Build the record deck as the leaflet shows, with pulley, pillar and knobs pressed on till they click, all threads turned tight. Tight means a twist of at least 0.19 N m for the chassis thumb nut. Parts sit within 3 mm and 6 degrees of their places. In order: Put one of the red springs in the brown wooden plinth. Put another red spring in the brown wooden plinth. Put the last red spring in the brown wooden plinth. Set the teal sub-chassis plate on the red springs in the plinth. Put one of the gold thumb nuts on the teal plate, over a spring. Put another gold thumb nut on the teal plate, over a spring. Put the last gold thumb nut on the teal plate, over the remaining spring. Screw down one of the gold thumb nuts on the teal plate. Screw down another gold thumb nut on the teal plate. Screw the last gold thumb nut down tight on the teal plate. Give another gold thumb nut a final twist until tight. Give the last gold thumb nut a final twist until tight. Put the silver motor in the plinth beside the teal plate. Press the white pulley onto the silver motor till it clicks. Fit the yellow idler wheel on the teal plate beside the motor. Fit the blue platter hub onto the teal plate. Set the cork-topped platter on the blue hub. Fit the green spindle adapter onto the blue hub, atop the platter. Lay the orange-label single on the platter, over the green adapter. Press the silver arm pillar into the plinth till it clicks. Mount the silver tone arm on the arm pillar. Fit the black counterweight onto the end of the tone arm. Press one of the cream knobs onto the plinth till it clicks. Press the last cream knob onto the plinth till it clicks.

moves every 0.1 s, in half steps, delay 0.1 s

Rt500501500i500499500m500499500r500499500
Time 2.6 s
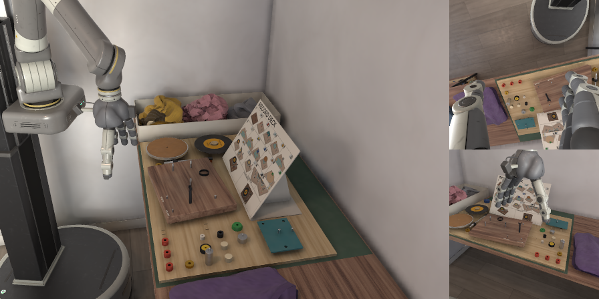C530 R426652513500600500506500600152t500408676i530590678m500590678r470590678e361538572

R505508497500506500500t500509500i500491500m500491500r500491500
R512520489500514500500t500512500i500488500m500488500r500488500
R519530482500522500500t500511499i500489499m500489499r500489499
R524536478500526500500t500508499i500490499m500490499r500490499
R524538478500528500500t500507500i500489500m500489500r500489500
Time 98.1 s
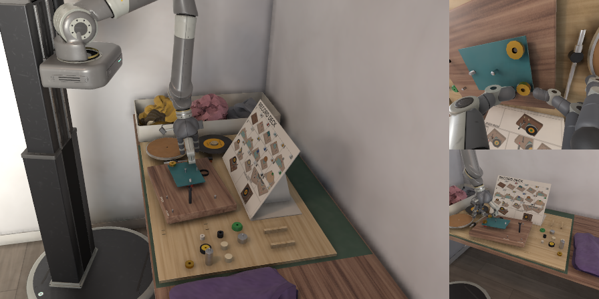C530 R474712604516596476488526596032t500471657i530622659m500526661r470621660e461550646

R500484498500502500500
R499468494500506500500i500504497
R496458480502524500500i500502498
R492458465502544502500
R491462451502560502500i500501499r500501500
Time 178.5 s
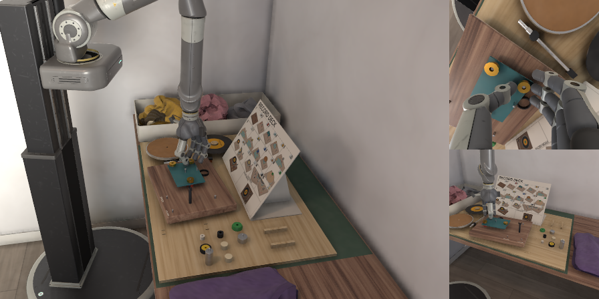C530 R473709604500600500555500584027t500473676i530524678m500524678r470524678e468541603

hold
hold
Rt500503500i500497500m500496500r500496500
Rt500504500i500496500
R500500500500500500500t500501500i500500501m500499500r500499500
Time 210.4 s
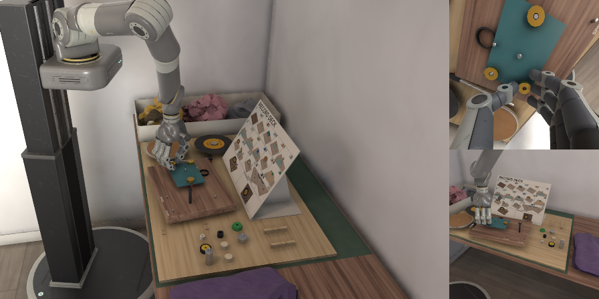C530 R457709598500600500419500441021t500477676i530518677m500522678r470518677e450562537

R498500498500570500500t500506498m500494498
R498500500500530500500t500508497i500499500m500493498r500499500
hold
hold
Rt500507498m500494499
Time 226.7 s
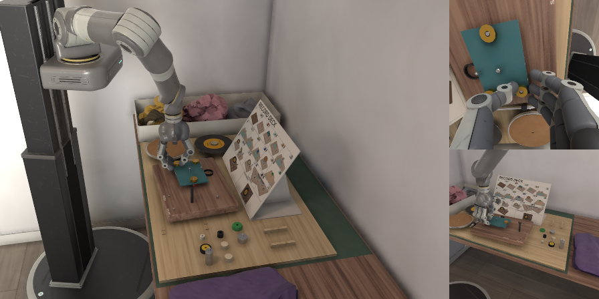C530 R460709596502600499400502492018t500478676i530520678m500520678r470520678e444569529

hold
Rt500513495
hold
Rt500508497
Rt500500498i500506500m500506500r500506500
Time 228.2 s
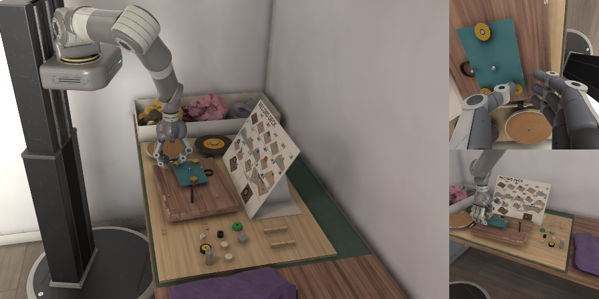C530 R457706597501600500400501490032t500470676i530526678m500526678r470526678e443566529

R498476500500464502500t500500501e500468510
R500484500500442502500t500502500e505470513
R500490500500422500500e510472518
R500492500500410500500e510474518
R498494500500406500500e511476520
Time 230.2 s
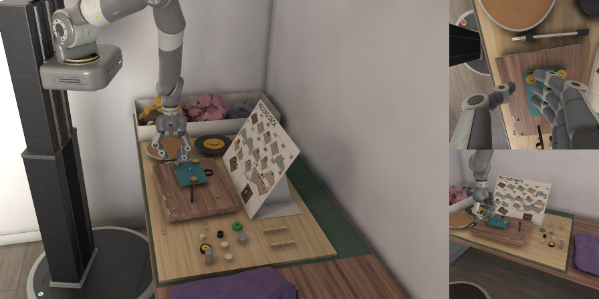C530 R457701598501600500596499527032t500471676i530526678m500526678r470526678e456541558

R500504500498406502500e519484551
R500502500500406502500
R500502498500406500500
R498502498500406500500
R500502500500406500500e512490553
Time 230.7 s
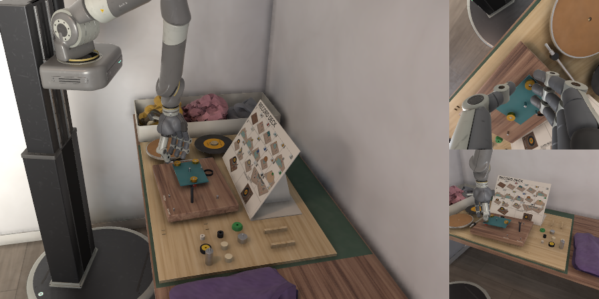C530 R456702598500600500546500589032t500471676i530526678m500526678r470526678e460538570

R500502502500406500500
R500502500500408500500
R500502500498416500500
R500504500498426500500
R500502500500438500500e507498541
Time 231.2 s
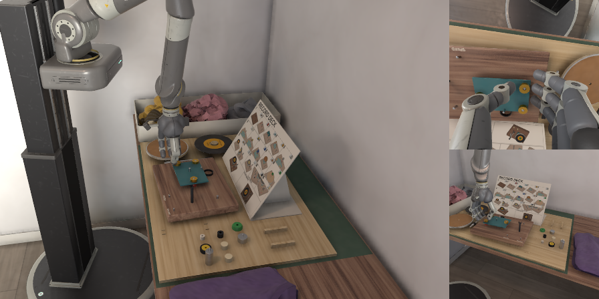C530 R456703598500600500457500590032t500471676i530526678m500526678r470526678e463536586

R500502500500452500500
R500500500500466500500e504500528
R500500500500480500500
R500500500500490498500
R500500500500496500500
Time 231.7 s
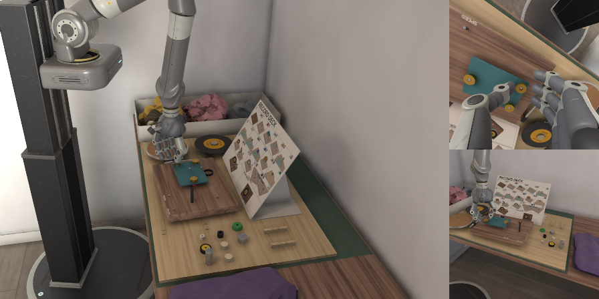C530 R456703598500600500432500574032t500471676i530526678m500526678r470526678e464536591

R500500500500498500500
hold
hold
R500502500t500502499i500499500r500499500
R503516503t500504499m500499500
R506528507t500506498i500497499m500498499r500497499
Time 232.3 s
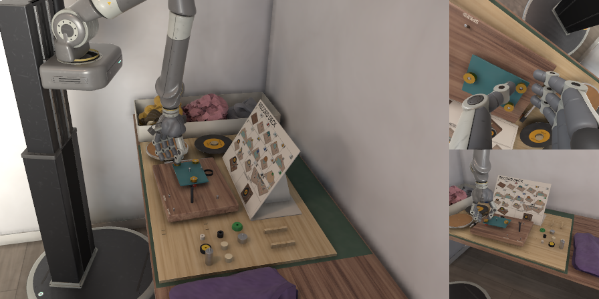C530 R457704598500600500432500573031t500471676i530526678m500526678r470525678e465537592

R503528505t500502500i500499500m500499500r500499500
R500520502t500500501
R500510500t500498501
hold
hold
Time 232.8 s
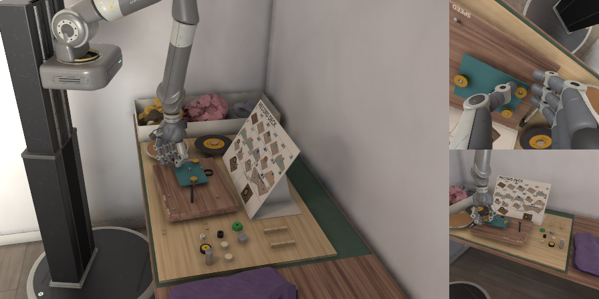C530 R457709599500600500432500573028t500473676i530525678m500525678r470524678e468542592

hold
Ri500496500m500496500r500496500
Rt500501500i500495500
Ri500499500m500499500r500499500
Rt500504499
Rt500507498i500500499m500500499r500499499
Rt500508497i500498499m500498499r500498499
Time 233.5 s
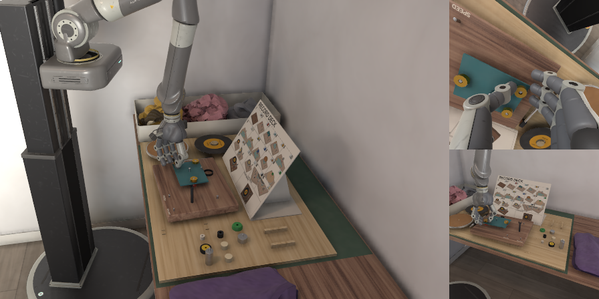C530 R457709599500600500432500573025t500474676i530522678m500523678r470522678e468542592

R498500500
Rt500508498i500498500m500498500r500498500
Rr500498500
hold
Ri500498500m500498500r500498500
Rt500507498
hold
Rt500507498i500498500m500499500r500499500
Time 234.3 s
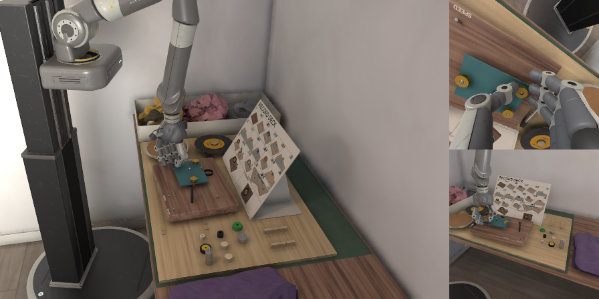C530 R457709598500600500432500573018t500477675i530519677m500519677r470518677e468542592

R497500505500508502500t500507498m500499500
R497500505500544502500r500499500
R499500504500584500500t500500501i500502501m500502501r500502501
R498500502500602500500m500502501e494506452
R498500500500606500500
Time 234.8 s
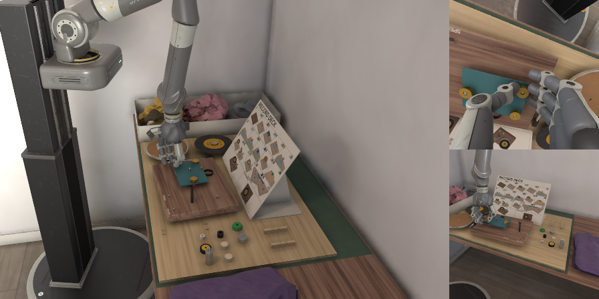C530 R458709599500600500459500591016t500479675i530517677m500518677r470517677e468542589

R500500498500606500500
R500500500502606500500i500501500r500501500
R503500497500606500500e487514429
R503500493500606500500m500497499
R502502491500606498500r500498499
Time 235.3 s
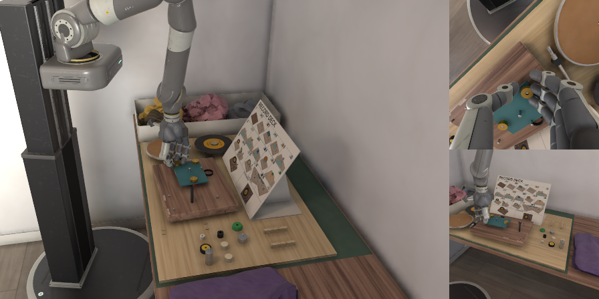C530 R457709600499600500564500577025t500478676i530520678m500526679r470521679e464545570

R502502489500606498500m500491498r500498499
R501502487500606500500m500487497r500499500e477526431
R498504490500606502500m500485497e477530431
R494502493498608502500m500483496e476532436
R491502496498606500500m500481495e477534442
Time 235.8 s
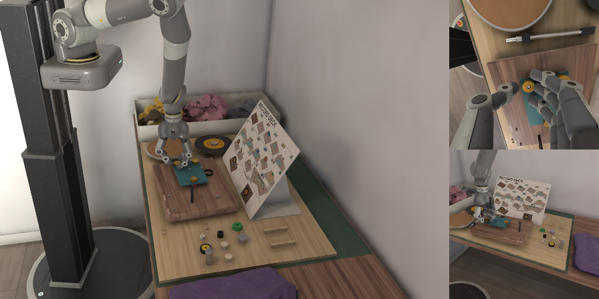C530 R458709599500600500600500497028t500478676i530520678m500530680r470520678e460550556

R492502500500606500500m500481495e476534448
R495502503502606500500m500482495e477532452
R497502505502602500500m500485495e478530458
R497500505500600500500e479530462
R497500503500600500500
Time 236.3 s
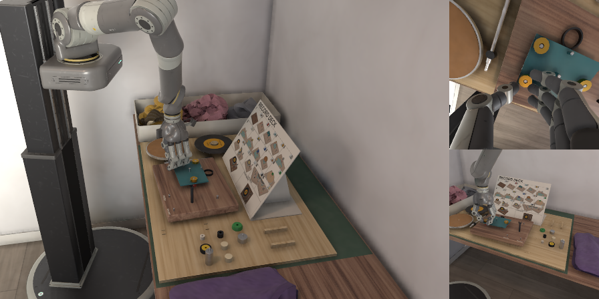C530 R458709598500600500551500414015t500478676i530520678m500517678r470520678e453559542

R498500502500600500500m500494497e478528464
R500500502500600500500m500497499
R502500500500600498500m500501500e479528472
R503502497500600498500m500508503e477528470
R505502493500600498500m500510503e478526474
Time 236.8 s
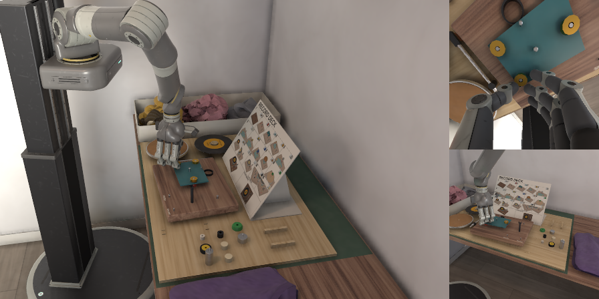C530 R456709599499600500459500409010t500476677i530520678m500509675r470520678e448566534

R506502490498574498500t500504499
R505504487498534500500t500507498e492510492
Rt500510497m500502501e495504495
Rt500511497
R500500498500500500500t500512496
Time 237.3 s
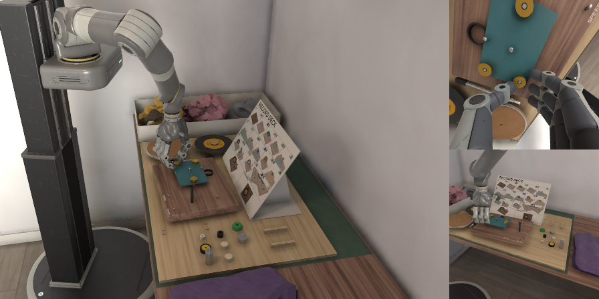C530 R457709600500600501418501442024t500471678i530520678m500519678r470520678e445570530

Rt500514496
Rt500513496
Rt500512496
Rt500512496
R500500498500500500500t500512496
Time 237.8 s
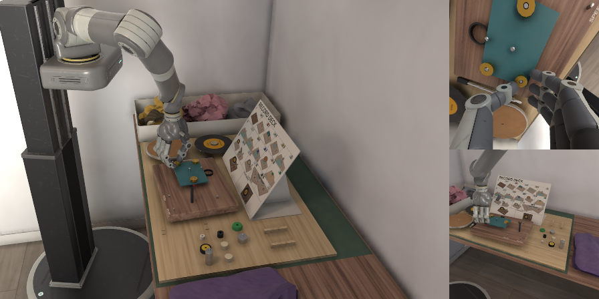C530 R458708601500600502418501442020t500476676i530520678m500520678r470520678e445570530

hold
Rt500508498
Rt500504499
Rt500502500
R497504497t500497500i500504500m500504500r500504500
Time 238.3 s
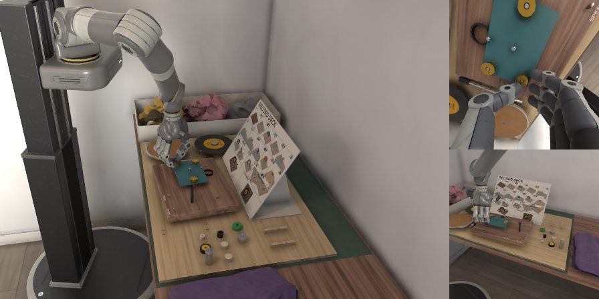C530 R458708601501600503418502443012t500484674i530520678m500520678r470520678e444570530

Rt500492501i500506500m500506500r500506500
Rt500490501r500506500
Rt500489502
Rt500490502
Rt500492502i500501500
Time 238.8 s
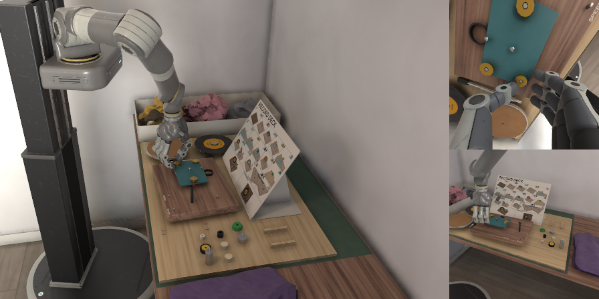C530 R458708601500600502418502443029t500473675i530525678m500526678r470526678e445570530

R500500498t500496501
R498502492498500500500t500500501
R497502486496500501500t500502500
R497486488496498501500
R498470492498494500500e492470502
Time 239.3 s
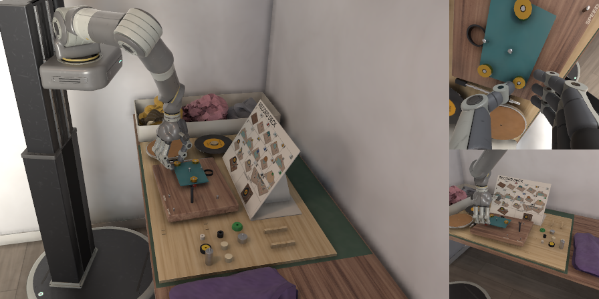C530 R457707599500600500418500442033t500469677i530526678m500526678r470526678e445568530

R499470496500476500500t500504499e492466502
R500478500500454500500t500501500e503470512
R502486502500430500500e508472517
R500490502500412500500e511472520
R500494500500404500500e511476520
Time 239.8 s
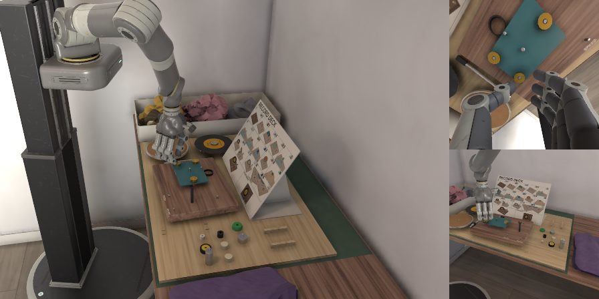C530 R457702598500600500449500414031t500472676i530526678m500526678r470526678e444561532

R500496500500402500500e510480518
R500496500500402500500e511480520
R500498500500402500500e513478522
R498500500500402500500e513480522
R500500500500400500500e513482524
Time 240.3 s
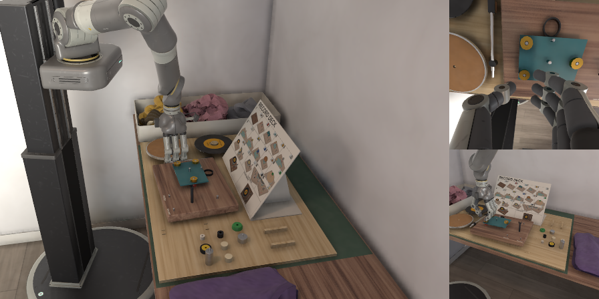C530 R457701598500600500539500408031t500471676i530526678m500526678r470526678e448555538

R500500500500400500500e511482524
R500500500500402500500e512480526
R498500500500402500500e514480528
R500500500498402500500e517480531
R500502500498402500500
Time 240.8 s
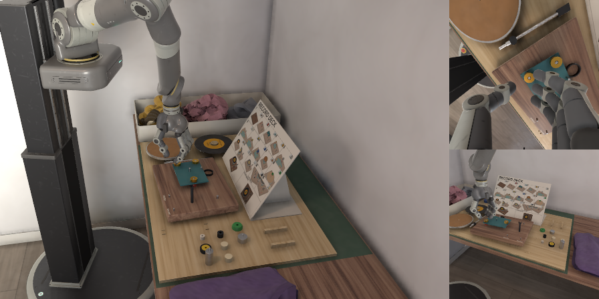C530 R457701599500600500599500487031t500471676i530526678m500526678r470526678e452548546

R500502500500402500500e514480534
R500500500500402500500e513480532
R500502500500402502500e516482537
R502502500500402500500
R500502500500400500500e517480548
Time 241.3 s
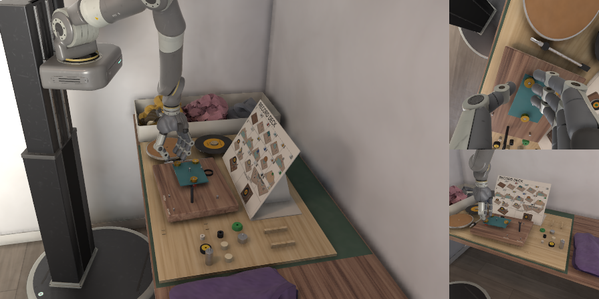C530 R457702599500600501569499573031t500471676i530526678m500526678r470526678e456543556

R498502500498402500500
R500502500498402500500e518482553
R500504500500402500500
R502504498500404500500
R502502500500414500500e517482578
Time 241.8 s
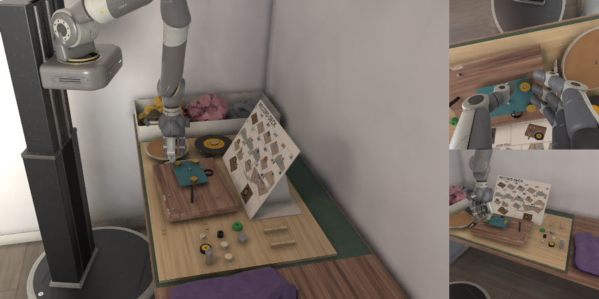C530 R457703598500600500482500598031t500471676i530526678m500526678r470526678e461539571

R500502502500426500500e517484586
R500502500498440500500
R500502500498454500500e510494553
R500500498500468500500
R500500500500482500500e503498522
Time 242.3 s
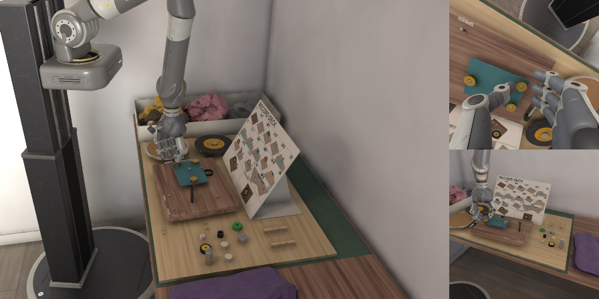C530 R457703599500600500436500577031t500471676i530526678m500526678r470526678e464536585

R500500500500492500500
hold
Re501500512
R500500500500500500500
hold
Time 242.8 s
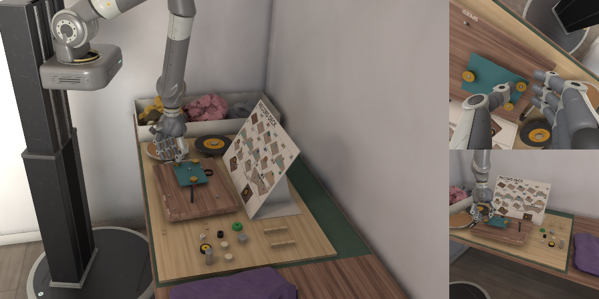C530 R457703599500600500431500573031t500471676i530526678m500526678r470526678e464536590

R500500500
hold
hold
R508514500t500501500i500499500m500499500r500499500
R515526501t500504498i500498499m500498499r500498499e517526513
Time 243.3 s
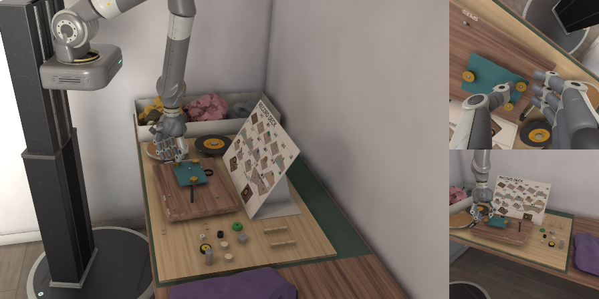C530 R457704599500600500431500573031t500472676i530526678m500526678r470526678e464536590

R510528500t500501500i500499500m500499500r500499500
R504522501t500501500i500499500r500499500
R498512500
hold
hold
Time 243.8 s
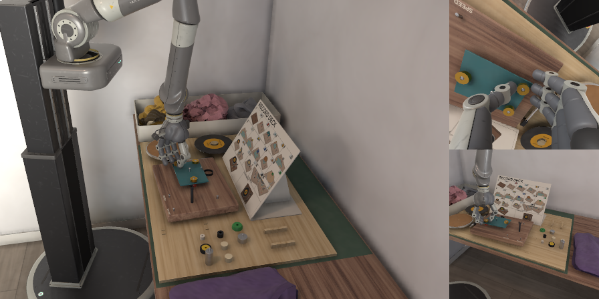C530 R459709599500600500431500573028t500473676i530525678m500525678r470525678e468542591

Rt500504500i500496500m500496500r500496500
Rt500502500i500499500m500499500r500499500
Rt500505498i500497499m500497499r500497499
Rt500507498i500497499m500497499r500497499
Rt500507498
Rt500506498m500497499
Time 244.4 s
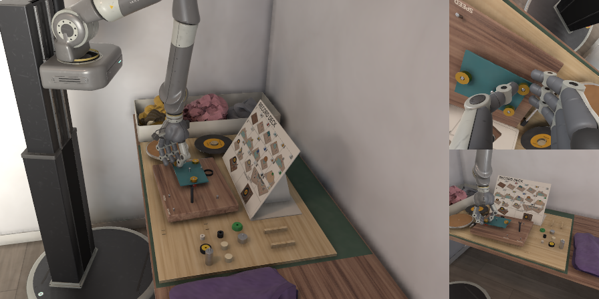C530 R459709599500600500431500573020t500477675i530521677m500521677r470521677e468542591

Rt500506499i500498500r500498500
Rm500497500
R498502502500508500500i500498500r500498500
R498502502500548500500t500506498r500498500
R498500502500592500500i500498500m500496499
R498502502500612500500t500506498r500498500
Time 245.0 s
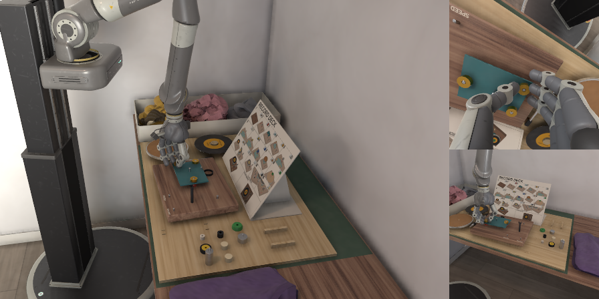C530 R459709599500600500452500588017t500480675i530518677m500520678r470518677e467542588

R502502500500616500500m500495499e493508448
R504500499500614500500t500504499
R503502497500614500500t500502500m500495499e489514433
R503502495500614500500t500500501i500501500r500501500
R505502493500616498500t500498501m500495499
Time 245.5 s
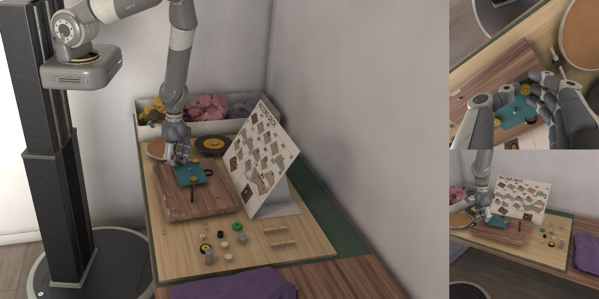C530 R459709600500600500555500583017t500482674i530517677m500523679r470516677e465545573

R502502491500616498500r500502501e478526419
R502502491500616500500t500498501i500501501m500494499e474530420
R498502492500614500500t500499500m500494498e476532427
R497502497500610500500t500499500i500501500r500501500e478530437
R496502499500608500500i500501500m500495499
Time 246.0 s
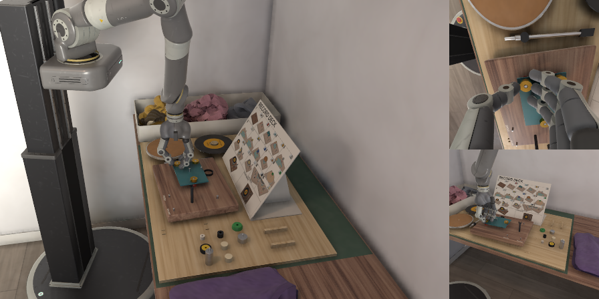C530 R460709599500600500600500500021t500480675i530519678m500524679r470518678e460550557

R498502498500606500500t500499500r500501500e476532446
R498500498500606500500
R498500498502604500500t500501500e476528456
R500502502500602500500t500501500m500498499e478530458
R502502500500602500500
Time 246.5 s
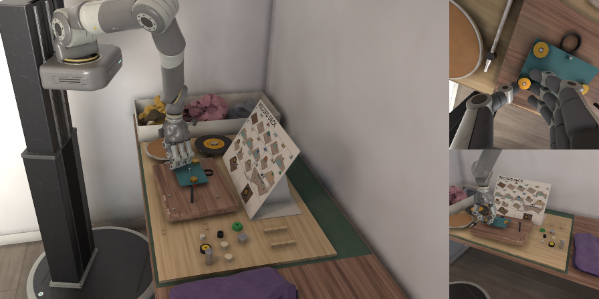C530 R459709598500600500545500411019t500478676i530519678m500521679r470519678e453560541

R504502499500600498500e481528467
R503502497500600498500
R503502495498596500500t500501500e481526471
R503502495498562500500
Rt500503499
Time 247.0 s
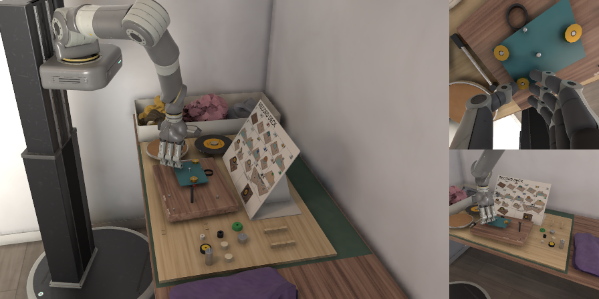C530 R459709599499600501457500410021t500475677i530519678m500520678r470519678e448566534

Rt500505499
R503504493498500498500
Rt500506498
hold
R500500500500500500500t500507498
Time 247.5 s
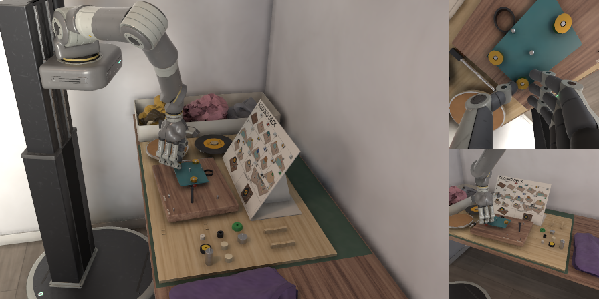C530 R459709599500600500453500412021t500475677i530519678m500520678r470519678e448566534

hold
Rt500507498
hold
hold
R500500500500500500500
hold
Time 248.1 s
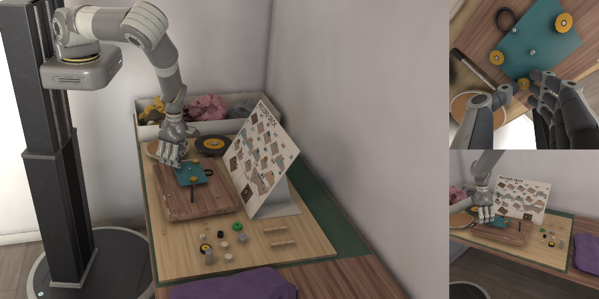C530 R459709600500600501452501412018t500478676i530519678m500520678r470519678e448566534

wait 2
R500500500500500500500
hold
Rt500503499
hold
Rt500501500
R500500500
Rm500500501
Rt500501500
Rt500500501
Rt500493500i500507500m500506499r500507500
Rt500491500m500508499
Rt500490500m500506499
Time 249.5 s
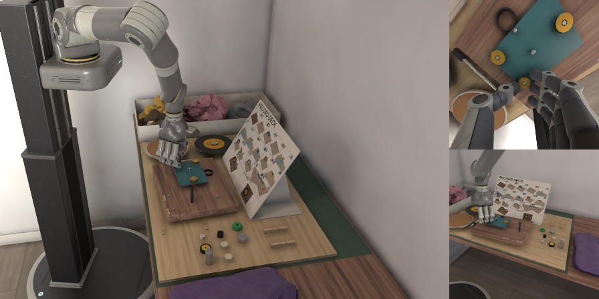C530 R459709600500600501452501412021t500477676i530522678m500522678r470522678e449566534

Rt500495500m500502500
R500500500t500499500
R499502496500498500500
R498496492
R499476496498498500500
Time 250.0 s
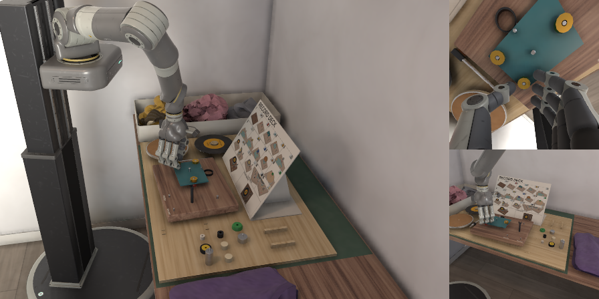C530 R459709600500600501453501412031t500471676i530526678m500526678r470526678e448565534

R500464500498490500500
R500472500500470500500e495466507
R500482498500448500500e497476507
R500488498500428500500e503476514
R502492500500412500500e509472521
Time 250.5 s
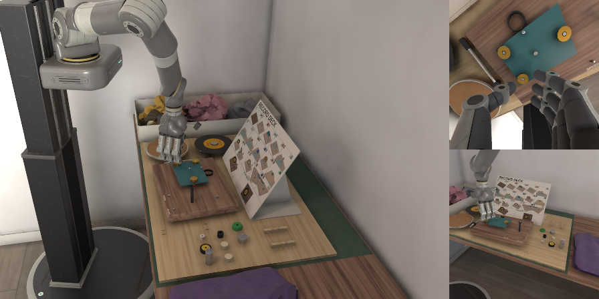C530 R459702599500600500473500404031t500471676i530526678m500526678r470526678e448558536

R500494500500406500500e509478521
R500496500500404500500e508480519
R500498498500402500500e508482519
R502500498500402500500
R500500500500402500500e511482524
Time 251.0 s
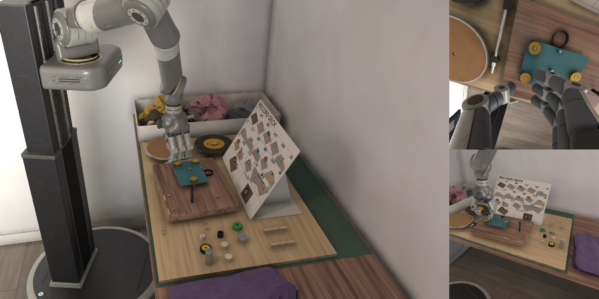C530 R459701599500600500565500424031t500471676i530526678m500526678r470526678e451551543

R502500500498404500500e511484522
R500500498500402500500
R500500498500402500500e512482528
R500502500500402500500e512484526
R500502500500404500500
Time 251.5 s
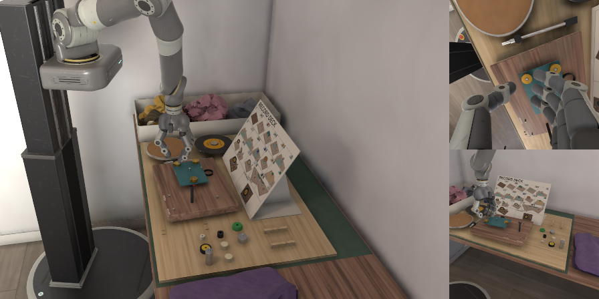C530 R459701599500600500600500507031t500471676i530526678m500526678r470526678e454546550

R500502498500402500500e514482536
R502502498500402500500e514484536
R502504498500402500500e515486540
R500502500498404500500e516484544
R500502500498404500500
